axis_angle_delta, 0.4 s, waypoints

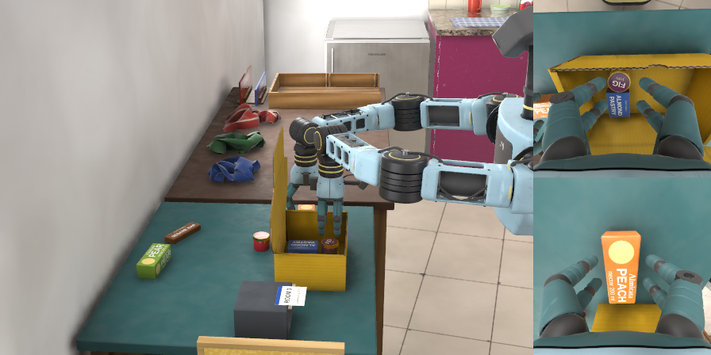R 576 -234 43, -1 0 -100, -100 -7 1, 62, tips 19 -39 131, 19 39 131, -19 39 131, -19 -38 131. L 504 -41 90, 1 0 -100, 2 100 0, 43, tips 19 30 131, 19 -29 131, -19 -29 131, -19 29 131. Base. Camera 425 1662 889, 13 -92 -37, -99 -12 -3

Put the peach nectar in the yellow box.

right position: 0.0 0.0 0.0; gripper: 6.2; thumb: 0.0 0.0 0.0; index: 0.0 0.1 0.0; middle: 0.0 0.1 0.0; ring: 0.0 0.0 0.0
left position: 1.5 9.2 8.0; rotation: 0.01 0.02 -1.00 27.9; gripper: 4.7; thumb: 0.0 0.1 0.0; index: 0.0 -0.3 0.0; middle: 0.0 -0.3 0.0; ring: 0.0 0.2 0.0
base: 0.0 0.0 0.0
